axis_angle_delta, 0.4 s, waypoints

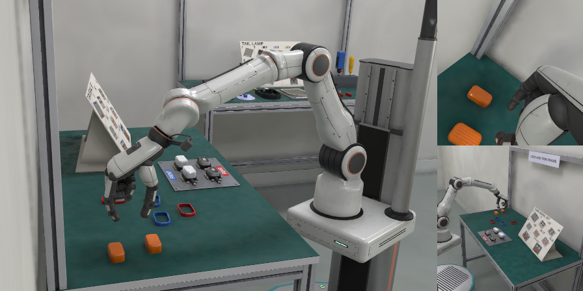R 750 -166 879, -2 -1 -100, 90 -43 -2, 29, tips 21 31 176, 21 102 178, 9 61 105, -14 57 94, -30 55 85. Base. Camera 1451 838 1459, -67 -67 -31, -72 70 4

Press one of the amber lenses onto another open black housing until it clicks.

position: 6.9 3.9 -1.6; rotation: -0.13 -0.79 0.60 1.0; thumb: 0.0 0.0 0.0; index: 0.1 -0.1 0.0; middle: 0.0 0.0 0.0; ring: 0.0 0.0 0.0; little: 0.1 0.1 -0.1
base: 0.0 0.0 0.0
